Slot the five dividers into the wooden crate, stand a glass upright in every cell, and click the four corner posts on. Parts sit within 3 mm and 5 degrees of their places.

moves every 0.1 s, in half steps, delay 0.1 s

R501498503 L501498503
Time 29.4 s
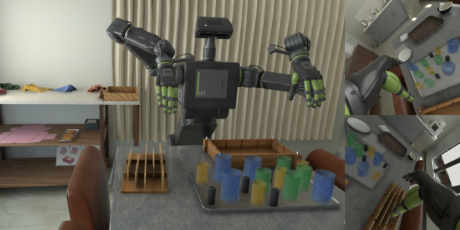C514 R502553494500600501515501401096t515488623i521606624m504606625r487607622l472604602e442485569 L615542487500600501485499599096t515512623i521394624m504394625r487393622l472396602e655536557

R501492503 L501492503
R501478503e500482500 L501478503e498482499
R502460501e501464498 L501462503e500464500
R502450501e501454498 L501452503e500454500
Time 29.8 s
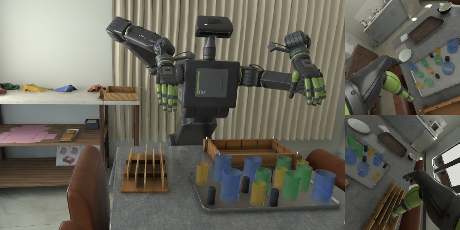C514 R502550494500600501515501401096t515488623i521606624m504606625r487607622l472604602e442484569 L615539487500600501485499599096t515512623i521394624m504394625r487393622l472396602e655535556

R501454503e501456498 L502452501e498456499
R499460502e501458498 L502458501e500460500
R499474502e499468497 L501474503e502472501
hold
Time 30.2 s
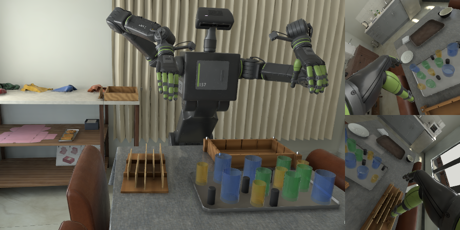C514 R501541494500600501515501401096t515488623i521606624m504606625r487607622l472604602e442475569 L615530487500600501485499599096t515512623i521394624m504394625r487393622l472396602e655525556

hold
hold
hold
hold
B497498500
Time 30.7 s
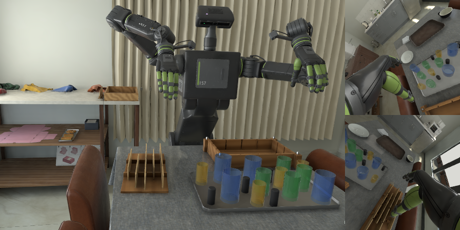C514 R501541494500600501515501401096t515488623i521606624m504606625r487607622l472604602e442473569 L615530487500600501485499599096t515512623i521394624m504394625r487393622l472396602e655524557

B488491502
B476481504
B466473506
B461470507
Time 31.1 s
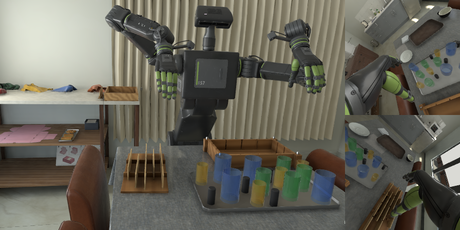C514 R499541497499600501516502401096t515488623i521606624m504606625r487607622l472604602e438473573 L613531491499600501484498599096t515512623i521394624m504394625r487393622l472396602e651524562

B463471507
B471477505
B483487503
B495494498
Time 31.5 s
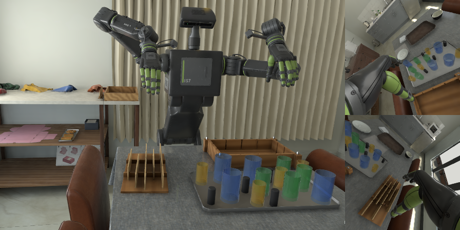C514 R484540512501600500518500402096t515488623i521606624m504606625r487607622l472604602e425473583 L598528508501600500482500598096t515512623i521394624m504394625r487393622l472396602e638524577

B500493487
B499485473
B497476459
B495467447
